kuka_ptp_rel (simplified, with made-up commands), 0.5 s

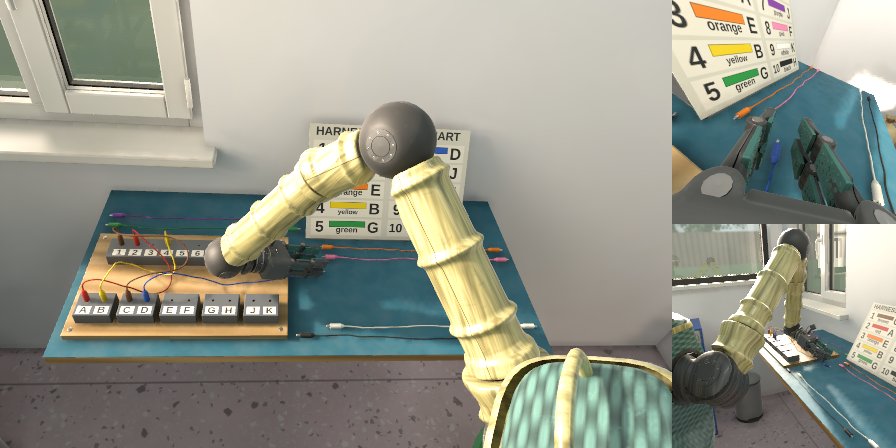R joints 135 13 11 105 -63 -95 -20, 633 -406 57, -45 -80 -40, -87 48 1, 32. Torso joints 464. Base. Camera 204 245 931, 37 -62 -69, -81 -58 10

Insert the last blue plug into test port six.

PTP_REL {A1 -0.51, A2 -0.03, A3 -0.09, A4 0.09, A5 -0.09, A6 0.80, A7 0.75}
GRIP(17.9)
